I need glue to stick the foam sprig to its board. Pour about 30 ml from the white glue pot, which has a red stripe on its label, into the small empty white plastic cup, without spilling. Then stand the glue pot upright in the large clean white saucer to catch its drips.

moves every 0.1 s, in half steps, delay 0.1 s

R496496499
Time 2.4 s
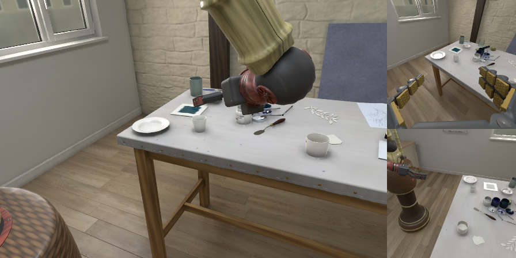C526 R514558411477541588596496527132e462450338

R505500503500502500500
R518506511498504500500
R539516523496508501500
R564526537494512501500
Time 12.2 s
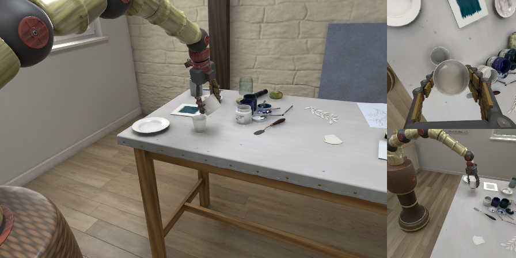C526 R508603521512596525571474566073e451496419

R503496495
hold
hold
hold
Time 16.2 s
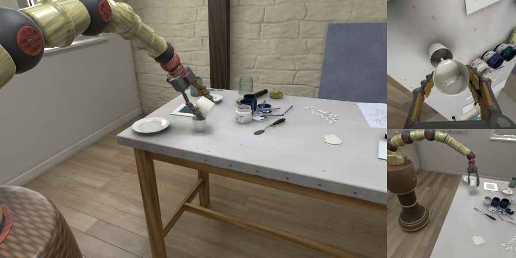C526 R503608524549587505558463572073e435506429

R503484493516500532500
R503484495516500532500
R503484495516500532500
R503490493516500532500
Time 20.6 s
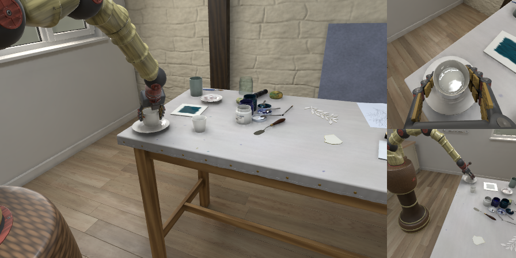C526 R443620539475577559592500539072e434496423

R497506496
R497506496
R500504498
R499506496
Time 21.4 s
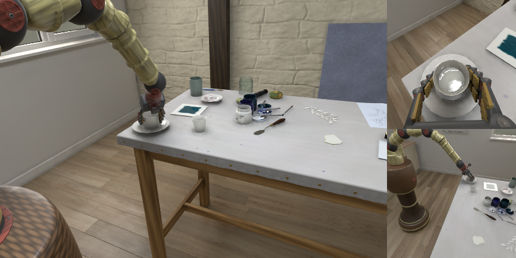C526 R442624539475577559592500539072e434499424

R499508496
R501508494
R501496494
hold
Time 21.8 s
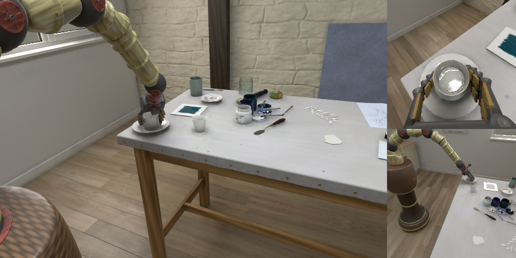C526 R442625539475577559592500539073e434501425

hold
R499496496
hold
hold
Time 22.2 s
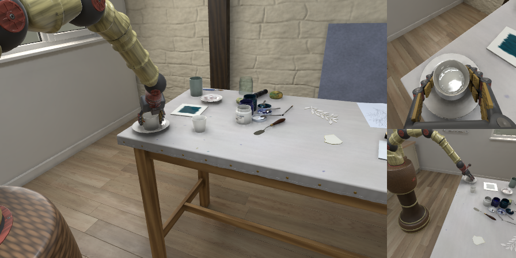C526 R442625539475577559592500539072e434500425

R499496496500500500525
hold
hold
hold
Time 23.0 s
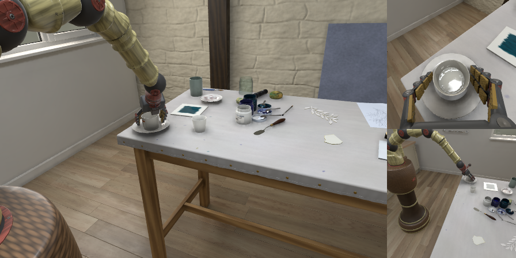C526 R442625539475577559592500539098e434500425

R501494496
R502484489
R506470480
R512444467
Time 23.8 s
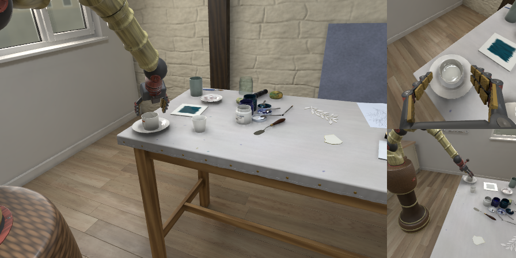C526 R446607530475577560592499539098e434485417

R512430467
R508448478
R506466487
R503484493
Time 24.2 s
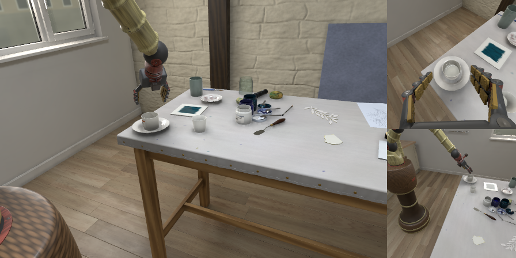C526 R448594524475576560592500539098e434473409

R501492496
hold
hold
hold
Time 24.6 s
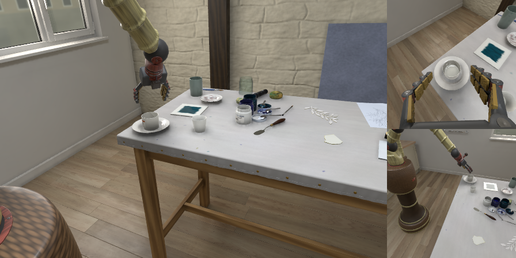C526 R448593524475577559592500539098e434472409

hold
hold
hold
hold
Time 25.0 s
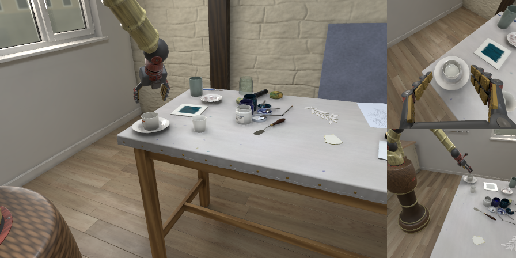C526 R448593524475577559592500539098e434472408

hold
hold
hold
hold
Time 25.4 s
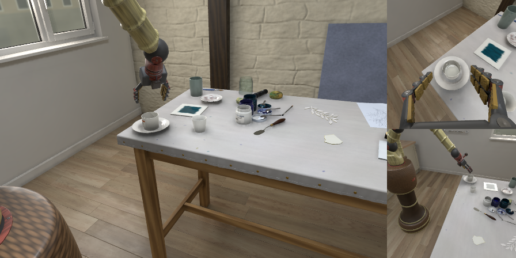C526 R448593524475577559592500539098e434472408

hold
hold
hold
hold
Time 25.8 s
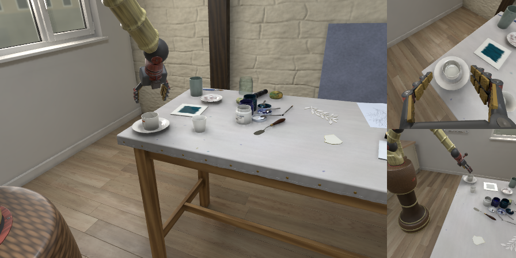C526 R448593524475577559592500539098e434472408

done
